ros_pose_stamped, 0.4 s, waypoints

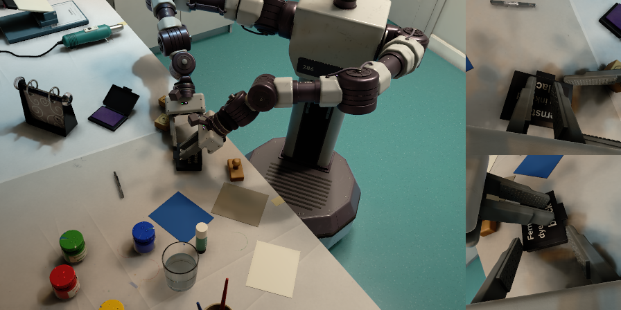R 499 -304 781, 69 39 -61, 39 -91 -13, 69. L 546 -305 787, 27 -63 -73, -92 -40 0, 24. Camera 1373 65 1755, -66 -18 -73, -33 94 7
right_pose: {position: {x: 0.4991, y: -0.3042, z: 0.7809}, orientation: {x: -0.884, y: -0.152, z: -0.418, w: 0.148}}
right_gripper: {position: 0.0692}
left_pose: {position: {x: 0.5464, y: -0.3054, z: 0.7871}, orientation: {x: 0.777, y: -0.511, z: 0.308, w: 0.200}}
left_gripper: {position: 0.0239}

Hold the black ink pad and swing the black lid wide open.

right_pose: {position: {x: 0.4990, y: -0.3044, z: 0.7792}, orientation: {x: -0.883, y: -0.152, z: -0.417, w: 0.150}}
right_gripper: {position: 0.0596}
left_pose: {position: {x: 0.5445, y: -0.3054, z: 0.7998}, orientation: {x: 0.777, y: -0.511, z: 0.308, w: 0.200}}
left_gripper: {position: 0.0714}
